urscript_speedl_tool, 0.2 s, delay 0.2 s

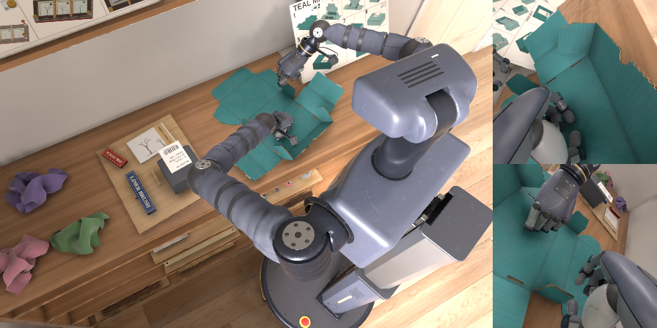R 140 1098 878, -10 99 9, -79 -2 -61, 13, tips 17 27 106, 17 66 108, 6 44 74, -10 40 66, -21 39 60. L 121 1175 700, 1 100 1, -60 2 -80, 4, tips 17 -34 104, 18 -62 105, 7 -43 72, -10 -41 63, -22 -40 57. Base. Camera 1171, -1 90 44, 100 1 0

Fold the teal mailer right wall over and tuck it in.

speedl(in_tool([-0.001, 0.004, 0.022, 0.00, 0.00, -0.02]), a=5) # right
rq_move(222) # right
set_thumb([0.000, 0.000, 0.000]) # right
set_index([0.000, 0.000, 0.000]) # right
set_middle([0.000, 0.000, 0.000]) # right
set_ring([0.000, 0.000, 0.000]) # right
set_little([0.000, 0.000, 0.000]) # right
speedl(in_tool([0.000, 0.000, 0.000, 0.00, 0.00, 0.00]), a=5) # left
rq_move(234) # left
set_thumb([0.000, 0.000, 0.000]) # left
set_index([0.000, 0.000, 0.000]) # left
set_middle([0.000, 0.000, 0.000]) # left
set_ring([0.000, 0.000, 0.000]) # left
set_little([0.000, 0.000, 0.000]) # left
set_base([0.000, 0.000, 0.00])
